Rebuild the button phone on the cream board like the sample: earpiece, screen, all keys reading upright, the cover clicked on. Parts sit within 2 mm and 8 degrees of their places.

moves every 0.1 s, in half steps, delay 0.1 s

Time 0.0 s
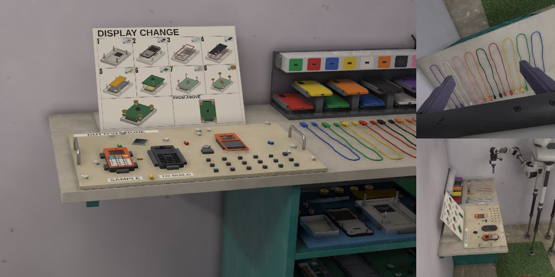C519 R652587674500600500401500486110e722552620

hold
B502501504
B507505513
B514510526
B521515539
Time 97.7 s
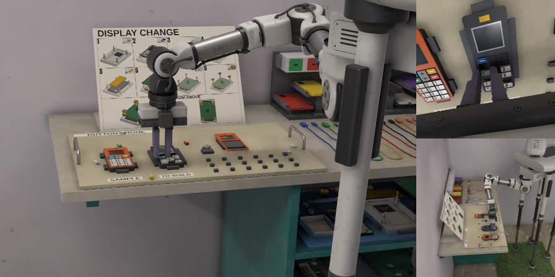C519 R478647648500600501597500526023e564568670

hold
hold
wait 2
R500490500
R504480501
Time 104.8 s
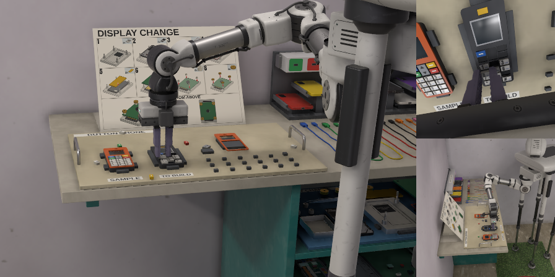C519 R479646646500600501597500525014e564567670

R500504500
hold
hold
R500500500500500500510
R500500500500500500507
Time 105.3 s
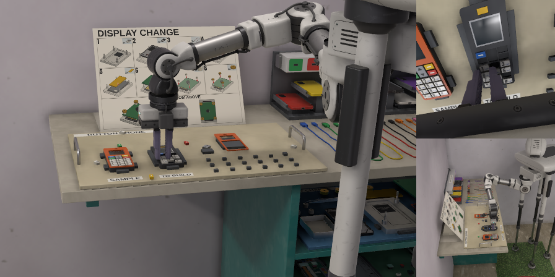C519 R479647646500600501597500525014e563567670

hold
hold
hold
hold
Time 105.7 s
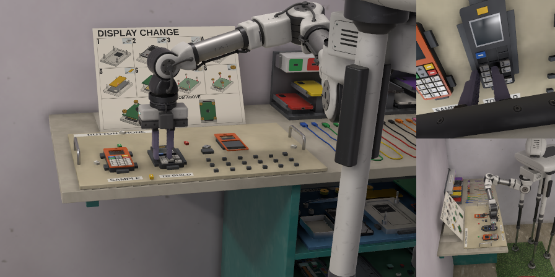C519 R479647646500600501597500525021e563567670

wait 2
R500490500
R502480502
R513474513500510500500e521494501
R527478529500522500500e538496504
R545484551500536500500e560488503
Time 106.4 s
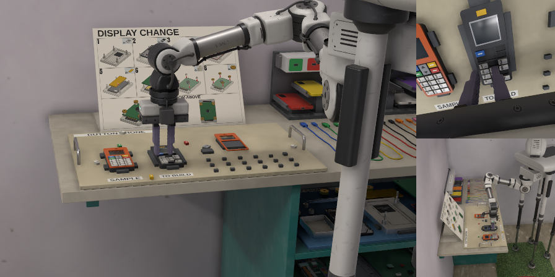C519 R480644647500600501597500523021e565566670

R561488568500546500500
R572494580500556500500
R574498581500558500500
R569504577500554500500
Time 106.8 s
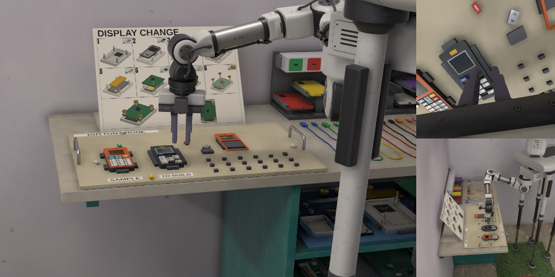C519 R491641660500600501600500491021e580563670

R561506568500548500500
R545506551500536500500
R530506534500524498500
R514506515500512498500
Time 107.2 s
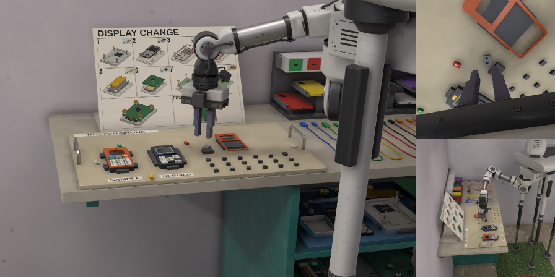C519 R504642674500600501591501458021e593562668

hold
R500500500
hold
R500502500
R500512500
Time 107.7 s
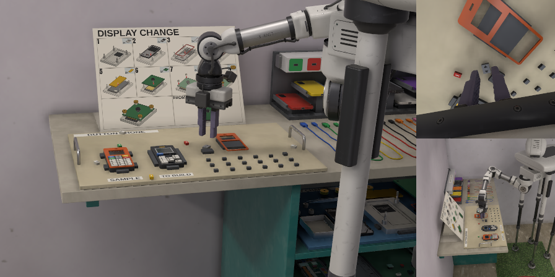C519 R506642676501600501588500453021e594562668

R500522500
R498528500
R498528498
R500520498
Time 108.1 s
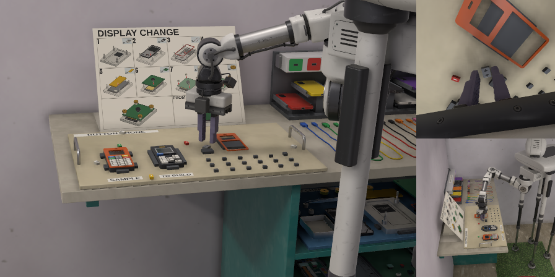C519 R506647676501600501588500453021e593564668

R502512500
hold
hold
R498500500500500500488
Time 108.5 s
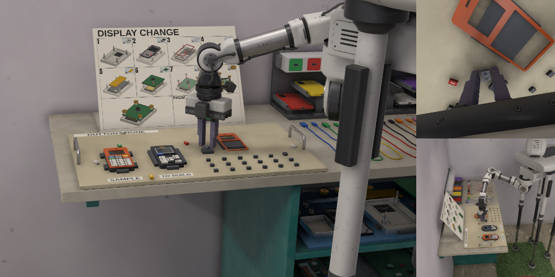C519 R506649676501600501588500453021e593566669

hold
R500500500
hold
hold
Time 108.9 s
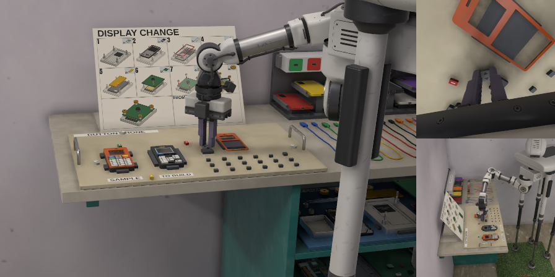C519 R506649676501600501588500453014e593566669

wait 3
R500490500
R498478498500498502500
R484472485500486500500
R464472469500470500500
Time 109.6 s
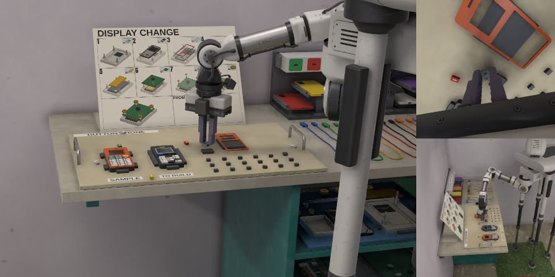C519 R506647676500600501589501454014e593565668

R439478448500448500500
R421486434500432500500
R416498427500428500500
R421506432500432500500
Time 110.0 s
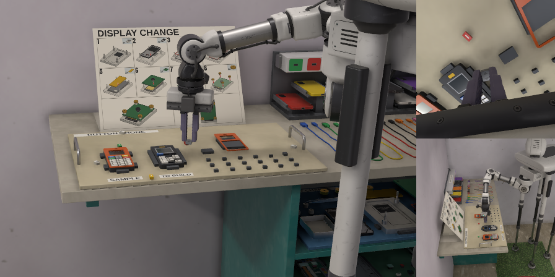C519 R492642664500600501600500493014e583564669

R441512450500448500500
R462512468500466500500
R482508484498484500500
hold
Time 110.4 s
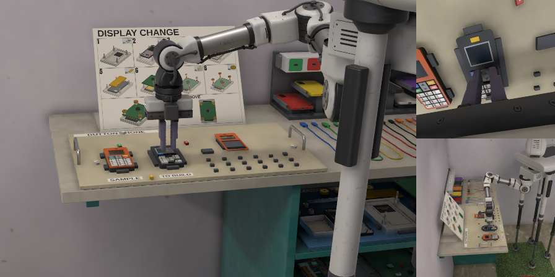C519 R481645655501600501596499526014e569567670

hold
hold
R500506500
R500510500500502500500
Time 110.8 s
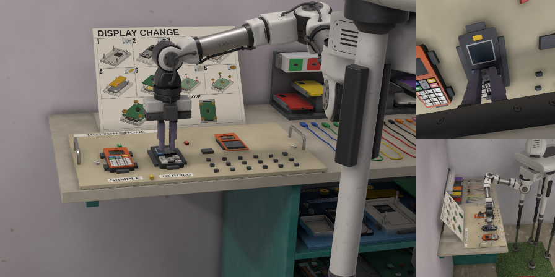C519 R481645654500600501596500527014e568567670

R500512500
R500508500
R500504500
R500502500
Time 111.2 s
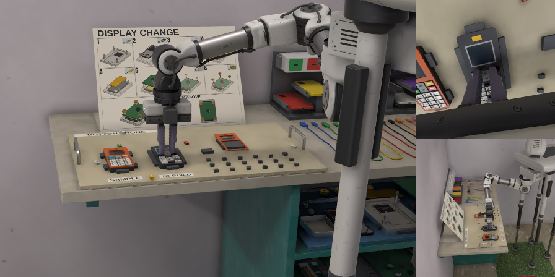C519 R481647654500600501597500526014e568568670

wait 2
R500502500500500502510
R500500500500500502507
R500500500500500500500
hold
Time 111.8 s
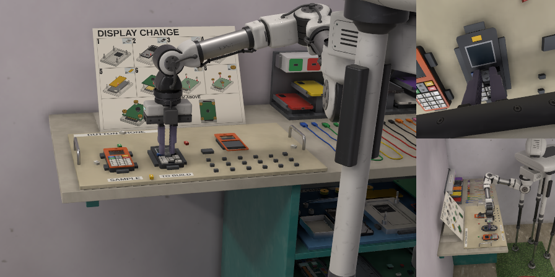C519 R481647654499600501597500526014e568568670

hold
hold
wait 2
R500490500
R498478502500504500500
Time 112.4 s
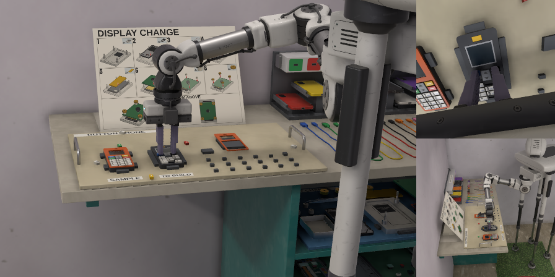C519 R481647654500600501597500526021e568568670

R486474509500518500500
R469478517500538500500e474494496
R447484529500568500500e455500494
R431490540500592500500
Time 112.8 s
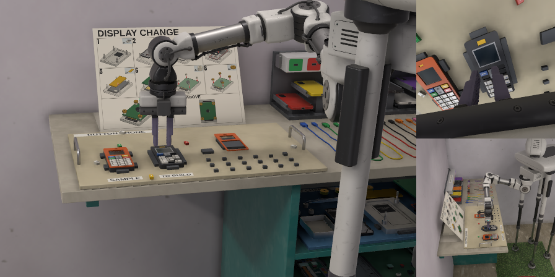C519 R476642657500600501600500507021e566566670

R419494547500606500500
R415498548502610500500
R420502545502604500500
R429506539500592500500
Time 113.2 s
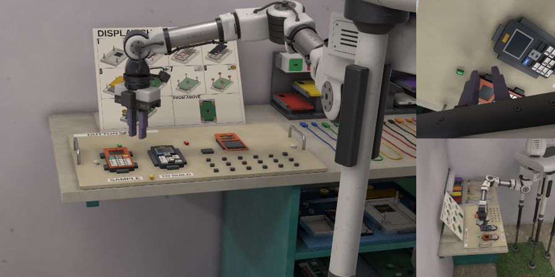C519 R457641668500600501571501429021e547567665

R447508531500570500500
R466508520502546502500
R484504510502522502500
hold
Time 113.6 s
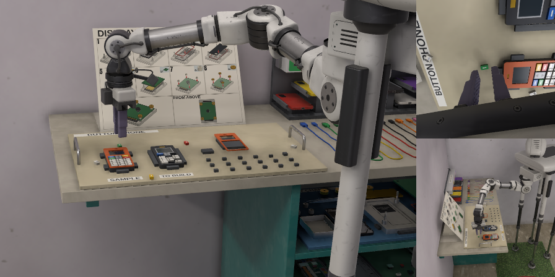C519 R450642672500600501541501409021e539569663

hold
R500500502500500500500
hold
hold
R500514498
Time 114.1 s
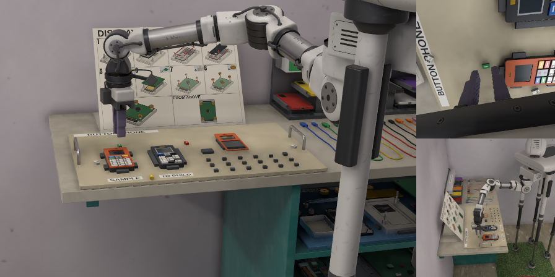C519 R449642672500600501540501408021e539569662

R500526500
R500530500500502500500
R500526500
R500520498
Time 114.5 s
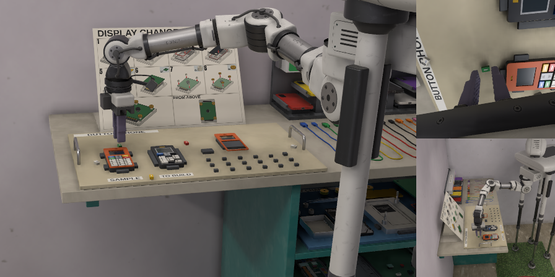C519 R449646672500600501540501408021e538571663

R500512500
R500506500
hold
R500500500500500500488
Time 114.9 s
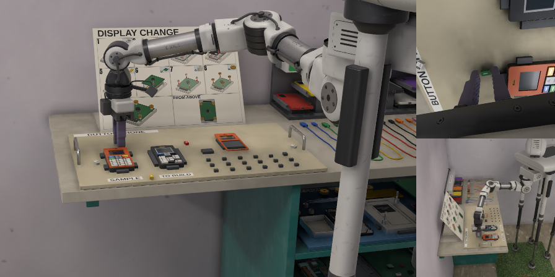C519 R449649672500600501539501408021e538573663

hold
hold
hold
hold
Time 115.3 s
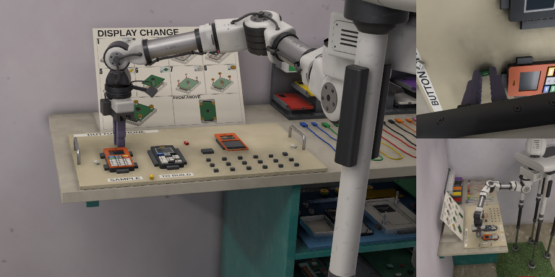C519 R449649672500600501539501408014e538573663

hold
R500490500
R502478498500496500500
R514472491500480500500
R528472479500460500500
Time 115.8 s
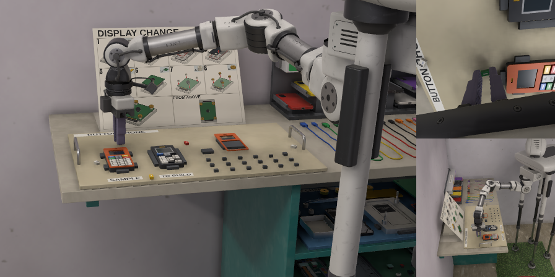C519 R450646672500600502542501409014e538572663

R547478465500432500500
R563486453498408500500
R573492444498394498500
R575498442500388498500
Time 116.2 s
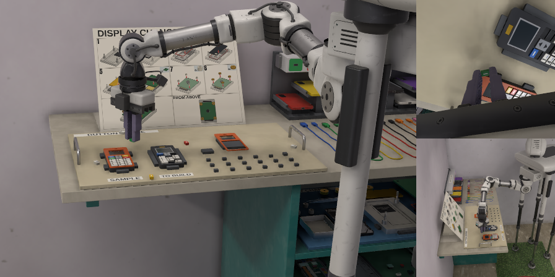C519 R460642664499600501582501443014e548567666

R571504445500394498500e561506517
R563508451500406500500e555510514
R547514463498430500500
R532514476498454498500
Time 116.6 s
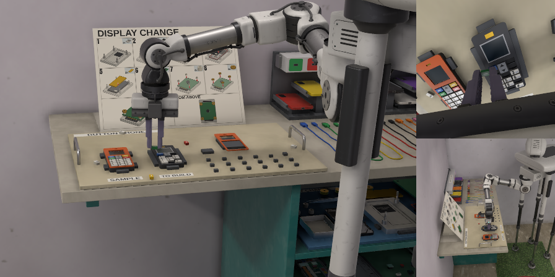C519 R474643653499600502599500513014e561567669

R516508488500478498500
hold
hold
R500500500500500500500
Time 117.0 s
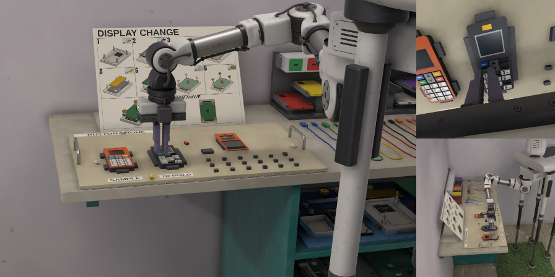C519 R477645651500600501596500527008e564568670

hold
hold
R500498500500500500519
R500492500
R500486500
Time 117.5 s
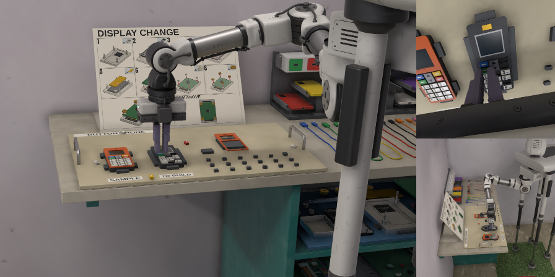C519 R477645651500600501596500527008e564568670

R500482500
R500480500
hold
R500496500
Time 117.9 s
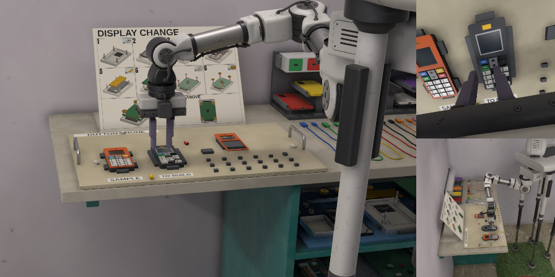C519 R477641650500600501596500527027e564566670

hold
hold
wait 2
R500512500500502500494
R500522498
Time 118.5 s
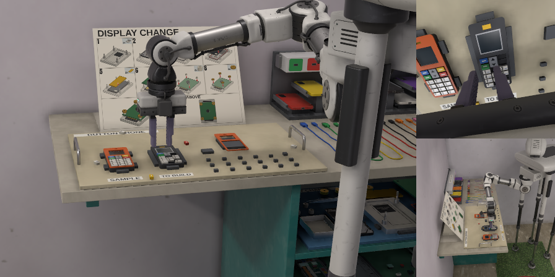C519 R477641651500600501596500527027e565566669

R500526498
R500522498
R500516500
R500510500
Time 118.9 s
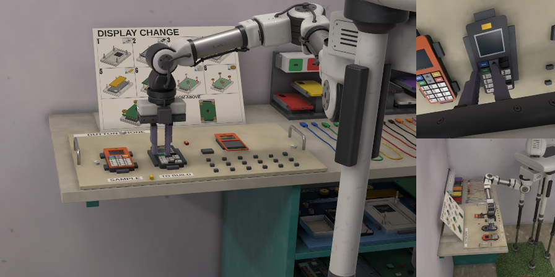C519 R477646650500600501597500526021e564568670

R500506500
hold
hold
R500500500500502500488
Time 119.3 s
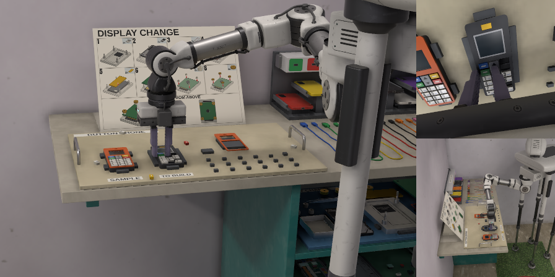C519 R477647650500600501596500526021e564569670

hold
R500500500500500500500
hold
hold
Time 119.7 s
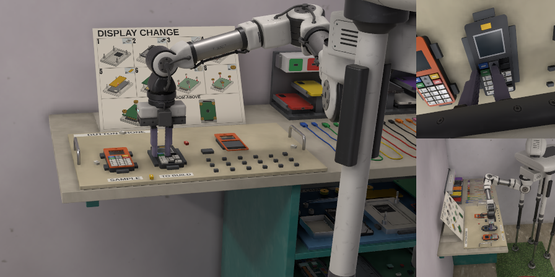C519 R477647650500600501597500526015e564569670

hold
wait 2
R500490500
R500482500
R509480502507500503500
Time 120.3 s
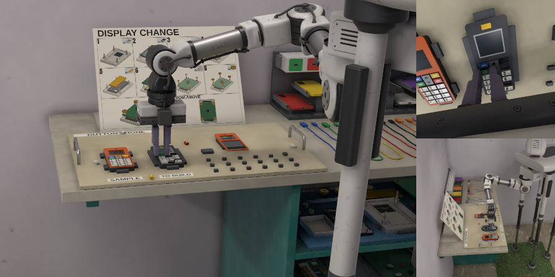C519 R477646650500600501597500526014e564568670

R520482508515500505500
R540488513528500508500
R555494516537500510500e543456490
R564502518543500511500e549482497
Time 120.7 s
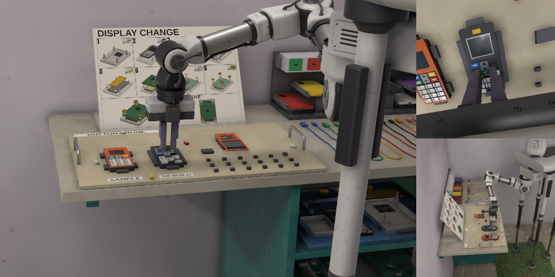C519 R483643652496599516597500526014e568562669

R562508519543500511500e543496500
R551516515537500510500e529494500
R538518512526500506500e512494497
R522518507515500503500
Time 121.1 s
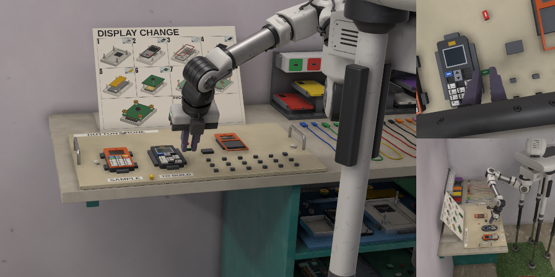C519 R495645656488590543597500526014e577559668

R511516504507500503500
R502510500502500502500
hold
hold
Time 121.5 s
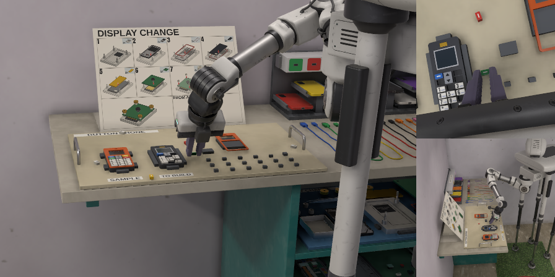C519 R497647656487587547597500526014e578560669

hold
R500504500
R500510500
R500510500
R500506500500500500510
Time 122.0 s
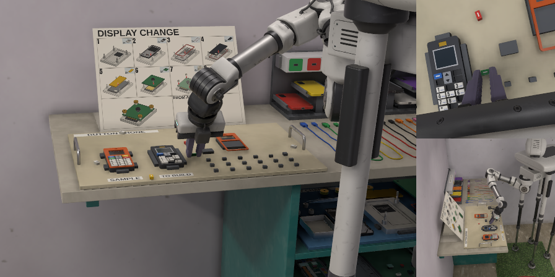C519 R497648656487587547597500526014e577561669

R500502500500500500507
hold
hold
hold
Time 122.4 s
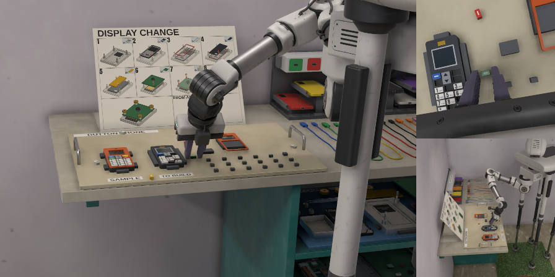C519 R497649656487587547597500526024e577561669

R500500500493500497500
R500500500487500495500
R500498502478500493500
R500496500470500493500
